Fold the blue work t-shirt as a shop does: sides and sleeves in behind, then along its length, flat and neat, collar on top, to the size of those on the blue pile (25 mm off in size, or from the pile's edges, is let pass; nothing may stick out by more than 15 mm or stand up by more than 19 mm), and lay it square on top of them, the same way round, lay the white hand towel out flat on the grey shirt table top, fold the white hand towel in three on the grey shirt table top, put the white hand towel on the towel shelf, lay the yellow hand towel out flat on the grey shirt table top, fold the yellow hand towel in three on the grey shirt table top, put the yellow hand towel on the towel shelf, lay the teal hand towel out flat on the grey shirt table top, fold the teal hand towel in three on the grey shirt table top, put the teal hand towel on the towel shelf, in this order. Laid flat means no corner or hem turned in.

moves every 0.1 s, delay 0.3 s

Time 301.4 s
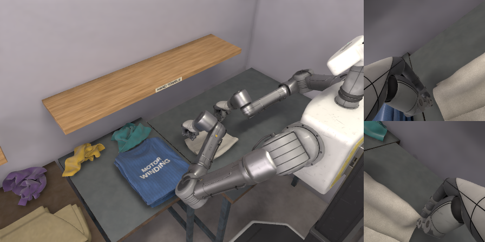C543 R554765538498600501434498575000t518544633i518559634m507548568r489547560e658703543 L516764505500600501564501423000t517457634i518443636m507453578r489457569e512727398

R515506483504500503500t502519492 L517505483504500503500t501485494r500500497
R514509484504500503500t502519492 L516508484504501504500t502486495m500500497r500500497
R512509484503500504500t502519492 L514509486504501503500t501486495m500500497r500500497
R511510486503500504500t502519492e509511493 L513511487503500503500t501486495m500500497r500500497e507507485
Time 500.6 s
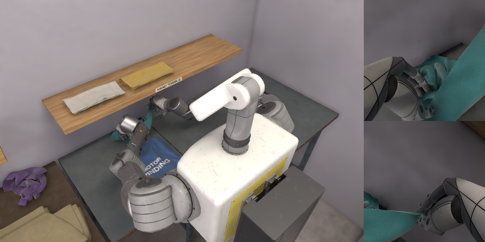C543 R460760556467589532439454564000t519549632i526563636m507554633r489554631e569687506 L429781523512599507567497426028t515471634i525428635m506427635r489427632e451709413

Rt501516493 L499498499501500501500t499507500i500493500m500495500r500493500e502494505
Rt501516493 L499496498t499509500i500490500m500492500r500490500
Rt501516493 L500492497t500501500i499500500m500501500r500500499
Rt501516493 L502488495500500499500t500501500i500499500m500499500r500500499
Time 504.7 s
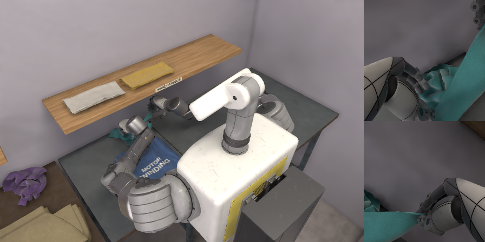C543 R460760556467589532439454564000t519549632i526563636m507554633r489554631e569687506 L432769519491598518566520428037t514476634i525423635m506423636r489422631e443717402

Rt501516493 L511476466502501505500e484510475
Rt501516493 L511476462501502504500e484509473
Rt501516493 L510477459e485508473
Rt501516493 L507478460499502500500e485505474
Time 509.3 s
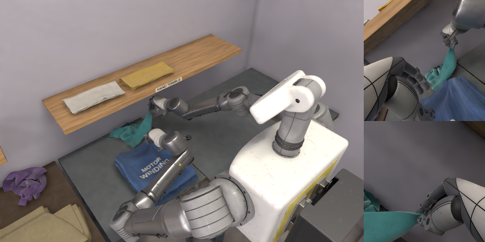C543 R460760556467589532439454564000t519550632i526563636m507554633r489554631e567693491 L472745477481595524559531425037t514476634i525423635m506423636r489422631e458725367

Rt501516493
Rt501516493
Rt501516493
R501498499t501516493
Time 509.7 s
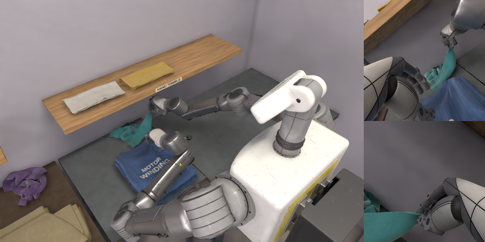C543 R459760556467589532439454564000t519550632i526563636m507554633r489554631e567693491 L472745477481595524559531425037t514476634i525423635m506423636r489422631e458725368

Rt501516493
Rt501516493
Rt501516493
Rt501516493
Rt501516493
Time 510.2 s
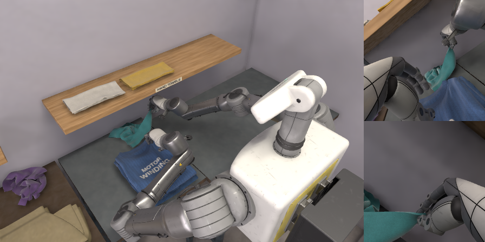C543 R459760557467589532439454564000t519550632i526563636m507554633r489554631e567694491 L472745477481595524559531425037t514476634i525423635m506423636r489422631e458725368

Rt501516493 B500498500
Rt501516493 B500490500
Rt501516493 B499479500
Rt501516493 B499468501
Rt501516493 B499458501
Rt501516493 B498449501
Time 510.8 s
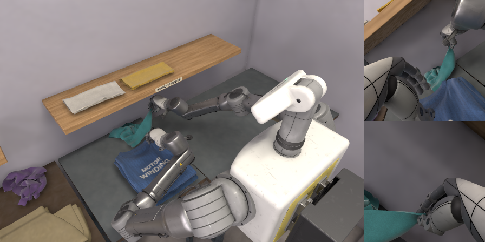C543 R462760558467589533438454564000t519550632i526563636m507554633r489554631e570694493 L474745478482595524559531425037t514476634i525423635m506423636r489422631e461725370

Rt501516493 B498441501
Rt501516493 B498435501
Rt501516493 B498432501
Rt501516493 B497429501
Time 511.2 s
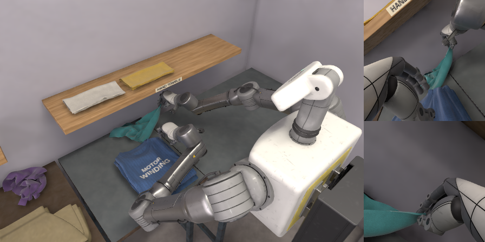C543 R478761571467589532438454564000t519550632i526563636m507554633r489554631e586694506 L491745491481595524559531425037t514476634i525423635m506423636r489422631e477725382

Rt501516493 B498429501
Rt501516493 B498430501
Rt501516493 B498434501
Rt501516493 B498440501
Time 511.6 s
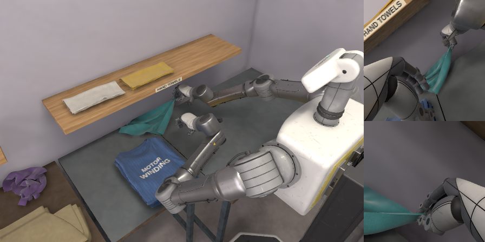C543 R500760588467589532438454563000t519550632i526563636m507554633r489554631e608694523 L513745508481595524559531426037t514476634i525423635m506423636r489422631e500725399

Rt501516493 B498447500
Rt501516493 B498456500
Rt501516493 B499465500
Rt501516493 B500475501
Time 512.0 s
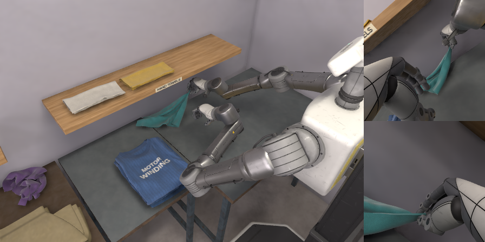C543 R520761603466589532438454563000t519550632i526563636m507554633r489554631e627694538 L533745523481595524560531426037t514476634i525423635m506423636r489422631e519725414

Rt501516493 B500487500
Rt501516493
Rt501516493
Rt501516493
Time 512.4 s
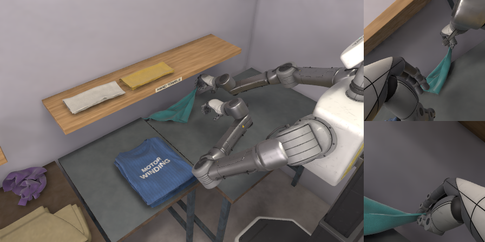C543 R528761610466589532438454563000t519550632i526563636m507554633r489554631e635694545 L542745530481595524560531426037t514476634i525423635m506423636r489422631e528725420

Rt501516493
Rt501516493
Rt501516493
Rt501516493
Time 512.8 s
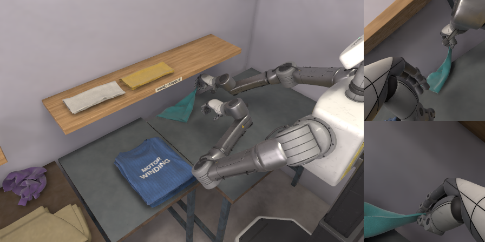C543 R528760609467589532438454563000t519550632i526563636m507554633r489554631e636694545 L541745529481595524560531426037t514476634i525423635m506423636r489422631e528725421

Rt501516493
Rt501516493
Rt501516493
Rt501516493
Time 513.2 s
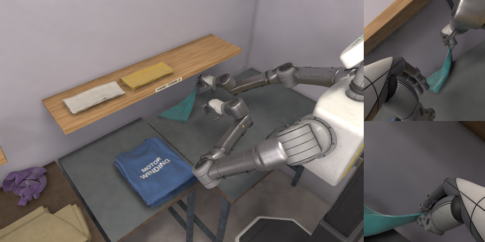C543 R528760610467589532438454563000t519550632i526563636m507554633r489554631e636694545 L541745530481595524560531426037t514476634i525423635m506423636r489422631e528725421

Rt501516493
Rt501516493
Rt501516493
Rt501516493
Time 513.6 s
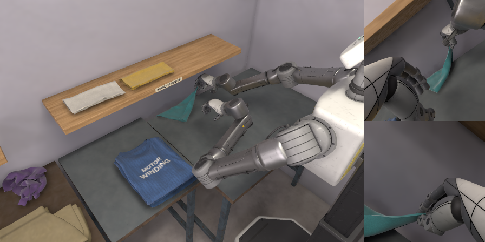C543 R528760610467589532438454563000t519550632i526563636m507554633r489554631e636694545 L541745530481595524560531426037t514476634i525423635m506423636r489422631e528725421

Rt501516493
Rt501516493
Rt501516493
Rt501516493
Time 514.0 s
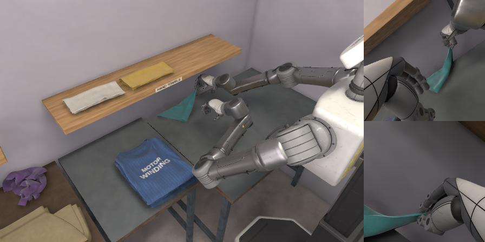C543 R528760610467589532438454563000t519550632i526563636m507554633r489554631e636694545 L541745530481595524560531426037t514476634i525423635m506423636r489422631e528725421

Rt501516493
Rt501516493
Rt501516493
Rt501516493
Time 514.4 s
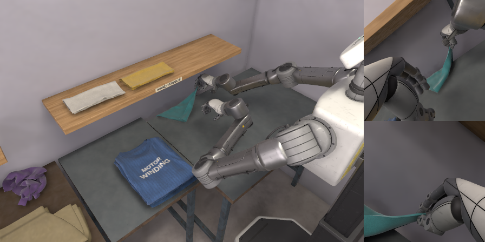C543 R528760610467589532438454563000t519550632i526563636m507554633r489554631e636694545 L541745530481595524560531426037t514476634i525423635m506423636r489422631e528725421

Rt501516493
Rt501516493
Rt501516493
Rt501516493
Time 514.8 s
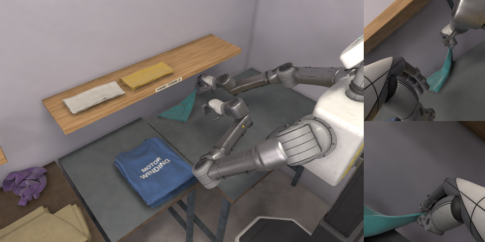C543 R528760610467589532438454563000t519550632i526563636m507554633r489554631e636694545 L541745530481595524560531426037t514476634i525423635m506423636r489422631e528725421

Rt501516493
Rt501516493
Rt501516493
Rt501516493
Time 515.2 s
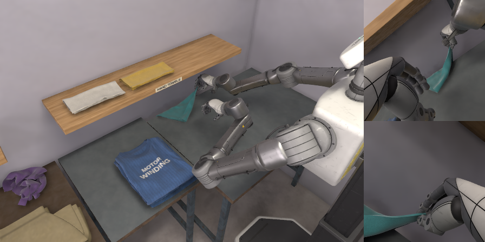C543 R528760610467589532438454563000t519550632i526563636m507554633r489554631e636694545 L541745530481595524560531426037t514476634i525423635m506423636r489422631e528725421

Rt501516493
Rt501516493
Rt501516493
Rt501516493
Rt501516493
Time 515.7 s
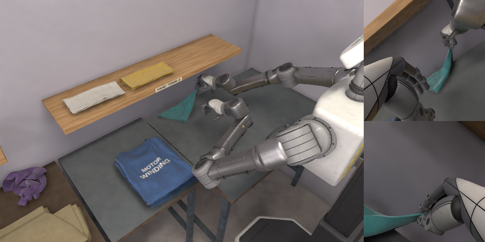C543 R528760610467589532438454563000t519550632i526563636m507554633r489554631e636694545 L541745530481595524560531426037t514476634i525423635m506423636r489422631e528725421

Rt501516493
R502498497t501516493 L499499497
R504498495t501516493 L496500494500501500500t500501500i500499500m500499500r500499500
R506498492t501516493 L492501490499502499500
R509498489t501516493 L488501486499503499500
R512498485499500499500t501516493 L485501484499504499500
R513498482t501516493 L484502483499504499500t500501500
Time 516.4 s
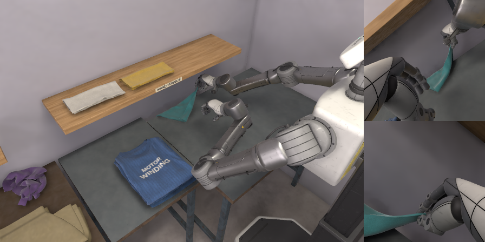C543 R529760608466589532438454563000t519550632i526563636m507554633r489554631e638693546 L540745528482595524559530425038t514476634i525422635m506422636r489421631e527725418

R514498481t501516493 L484504482498504499500e485492478
R514500481499501499500t501516493 L483504482498504499500i500499500m500499500r500499500e485491478
R514500480t501516493e511493507 L484503483499504499500e486490479
R514499480t501516493 L484502484499503499500t500501500
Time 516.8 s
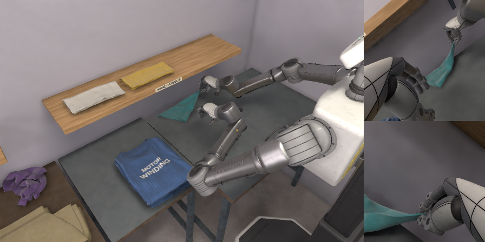C543 R534760602467589532438454564000t519550632i526563636m507554633r489554631e645690551 L533747521484596523555528421039t514477634i525422635m506422636r489421631e521723409

R516498481499500499500t501516493 L484502483499503499500
R517499481t501516493r500499500 L485502483499504499500
R516499480499500499500t501516493 L488502486499503499500
R516499481499499499500t501516493e510495505 L492501491
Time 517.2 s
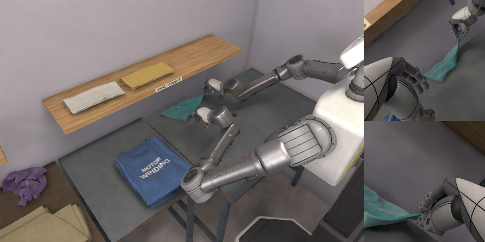C543 R539760594468590531438456565000t519550632i526563636m507554633r489554631e652687554 L526748515487597522551525418041t514478634i525421635m506421636r489420631e516720400

R515499481499499498500t501516493 L496501495499501500500
R516500481499499498500t501516493 L499500498
R517501480498499498500t501516493 L501499499500500500500
R518500480t501516493
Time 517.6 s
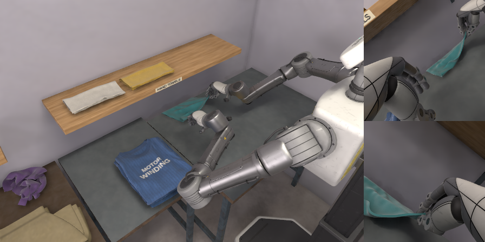C543 R546760586470590530437457565000t519550632i526563636m507554633r489553631e657685557 L522749511488597521549524416041t514478634i525421635m506421636r489420631e514717394

R517499480498499499500t501516493e510496503
R517500481t501516493e509496503
R516499481499499499500t501516493
R515498481499499498500t501516493
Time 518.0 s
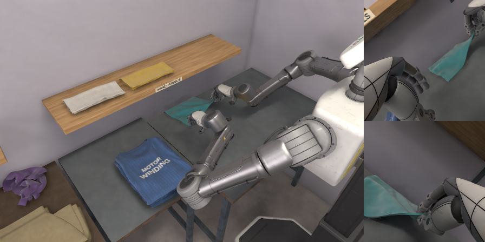C543 R553761578471592528436460565000t519550632i526563636m507554633r489553631e663684558 L522749511488597521549524416041t514478634i525421635m506421636r489420631e514717394

R512497484t501516493
R510497487499499499500t501516493
R507498491t501516493
R504499493t501516493
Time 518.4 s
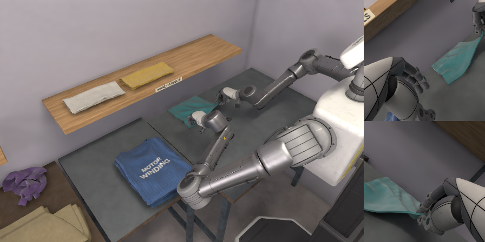C543 R558760571472592526434462565000t519550633i526563636m507554633r489553631e667683559 L522749511488597521549524416041t514478634i525421635m506421636r489420631e513717394

R502499496499500499500t501516493
Rt501516493
Rt501516493
Rt501516493
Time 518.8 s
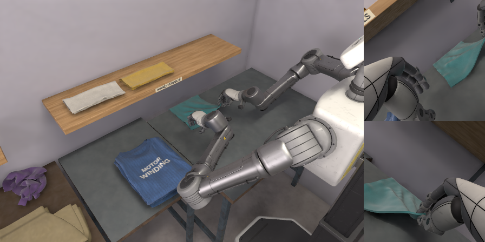C543 R560760568473593525433463565000t519550633i526563636m507554633r489553631e669683559 L522749511488597521549524416041t514478634i525421635m506421636r489420631e513717394

Rt501516493
Rt501516493
Rt501516493 L501500500
R501500500t501516493
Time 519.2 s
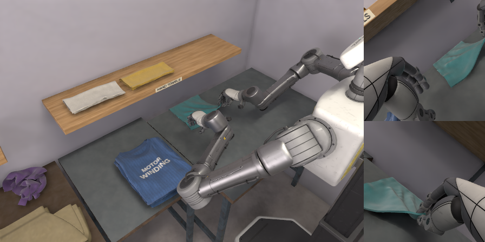C543 R560760568473593525433464565000t519550633i526563636m507554633r489553631e669683559 L522749511488597521549524416041t514478634i525421635m506421636r489420631e513717394

Rt501516493
Rt501516493 L501499500
Rt501516493
Rt501516493
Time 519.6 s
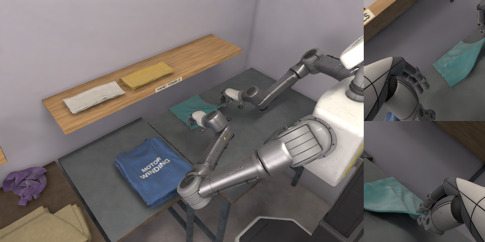C543 R560760568473593525433464565000t519550633i526563636m507554633r489553631e669683559 L522750511488597521549524416041t514478634i525421635m506421636r489420631e514718394

Rt501516493
Rt501516493
Rt501516493
Rt501516493
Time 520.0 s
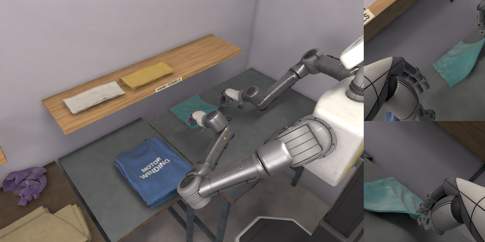C543 R560760568473593525433464565000t519550633i526563636m507554633r489553631e669683559 L523749511488597521549524416041t514478634i525421635m506421636r489420631e514718394

Rt501516493
Rt501516493 L501500501
Rt501516493 L502501504501500501500i500499500m500499500r500499500
Rt501516493 L504504509501501501500
Rt501516493 L505506513502501501500t500501500
Rt501516493 L507509518503501501500
Rt501516493 L509511522503502502500e509507518
Rt501516493 L509513524503502502500e510507520
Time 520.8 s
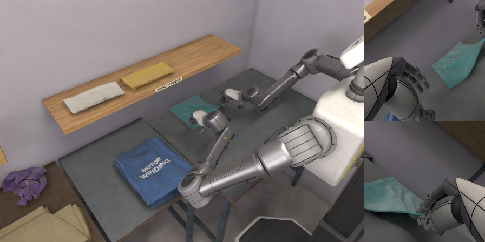C543 R560760568473593525433464565000t519550633i526563636m507554633r489553631e669683559 L524751515487597522548525416042t514478634i525420635m506420636r489419631e515719397

Rt501516493 L509513525504502502500t500501500i500499500m500499500r500499500e512508520
Rt501516493 L510514525504502502500e514510520
Rt501516493 L510513525504502502500e514509520
Rt501516493 L510515524504502502500
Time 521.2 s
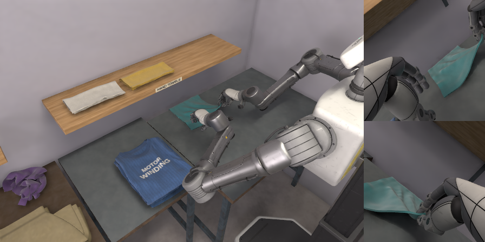C543 R560760568473593525433464565000t519550633i526563636m507554633r489553631e669683559 L527757525486595526545530416043t514479634i525420635m506420636r489419631e520723404

Rt501516493 L509516523504502502500r500499500
Rt501516493 L509517523504502502500
Rt501516493 L509516524504501502500
Rt501516493 L510517523504501501500
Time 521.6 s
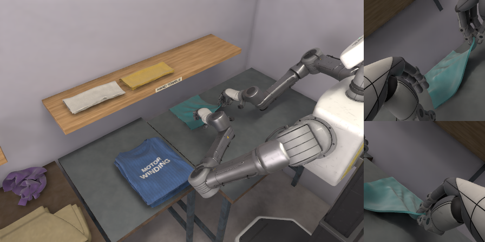C543 R560760568473593525433464565000t519550633i526563636m507554633r489553631e669683559 L531763535484594531542535416045t514480634i525419635m506419636r489418631e526726412

Rt501516493 L511518523504501501500
Rt501516493 L511519523504502502500e519506521
Rt501516493 L510519523504502502500e520504522
Rt501516493 L506517522504501502500e519503521
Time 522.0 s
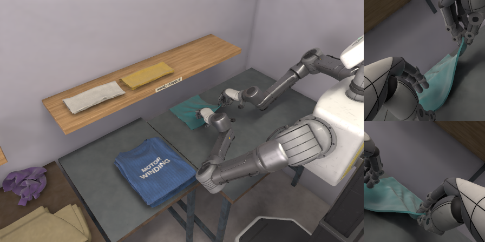C543 R561760568473593525433464565000t519550633i526563636m507554633r489553631e669683559 L535771546483592536540540417045t514480634i525419635m506419636r489418631e534730420

Rt501516493 L501515520504501501500
Rt501516493 L493511520
Rt501516493 L487507520
Rt501516493 L486502517500499500500
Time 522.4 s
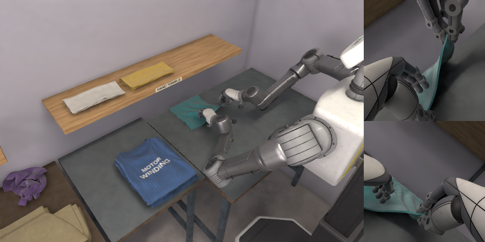C543 R561760568473593525433464565000t519550633i526563636m507554633r489553631e669683559 L537778556481589541537545418045t514480634i525419635m506419636r489418631e541732428

Rt501516493 L487501512t500502500
Rt501516493 L489501507
R500499499t501516493 L492501504501499500500
Rt501516493 Lt499503501
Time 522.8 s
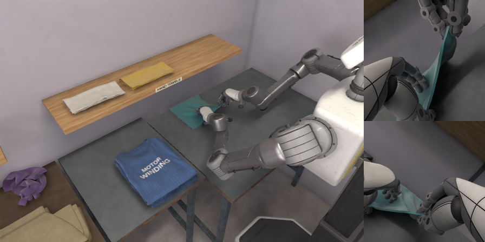C543 R561760568473593525433463565000t519550633i526563636m507554633r489553631e669683559 L533780563481589540537545419043t514478634i525419635m506419636r489418631e544729435

Rt501516493 Lt499504501
Rt501516493
Rt501516493
Rt501516493 Lt499504501
